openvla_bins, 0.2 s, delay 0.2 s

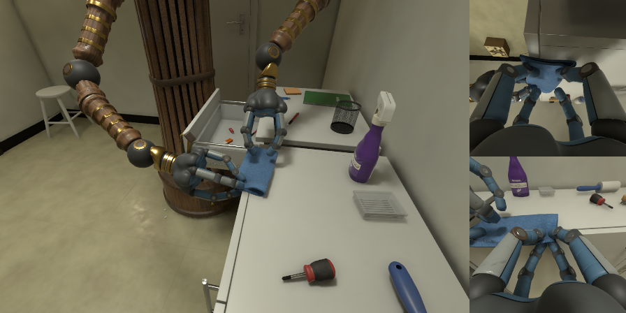R 6 77 611, 95 30 -11, -31 94 -10, 13, tips 0 -18 180, 16 -2 181, -1 14 181, -18 1 179. L 82 -20 682, -7 100 -2, 78 7 63, 50, tips 0 35 179, 35 -1 179, 0 -35 179, -35 0 179. Camera 1223, -1 -81 -59

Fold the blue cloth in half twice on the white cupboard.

128 124 126 115 124 129 1 128 128 128 128 128 128 128 130 127 131 128 128 128 128 128 128 128 128 74 128 128 128 128 128 128 128 128 128 128 128 128
